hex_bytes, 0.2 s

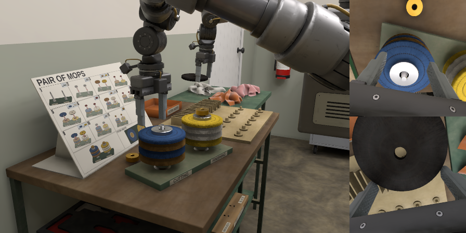R 136 240 1481, -6 100 6, 51 -3 86, 107. L -62 250 836, 0 100 0, 67 0 74, 70. Camera 405, 0 28 96, 100 0 0

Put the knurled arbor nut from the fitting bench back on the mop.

8007FF8008008008001E1A397F183280C8037FF796
